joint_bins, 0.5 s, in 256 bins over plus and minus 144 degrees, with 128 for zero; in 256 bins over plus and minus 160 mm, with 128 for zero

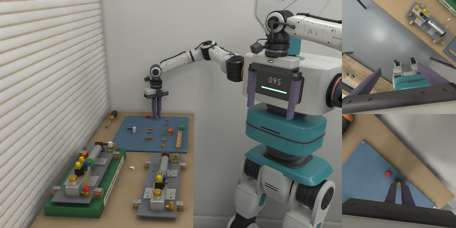R joints 78 119 -102 83 99 -69 62, 126 -712 13, 0 0 -100, -99 17 0, 15. L joints 127 29 -83 113 130 -98 89, 291 78 324, 0 0 -100, 0 -100 0, 128. Torso joints 399. Base. Camera 1098 562 664, -60 -71 -37, -76 65 0

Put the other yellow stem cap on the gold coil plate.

125 130 136 141 125 124 129 0 128 128 128 128 128 128 128 255 128 128 128 128
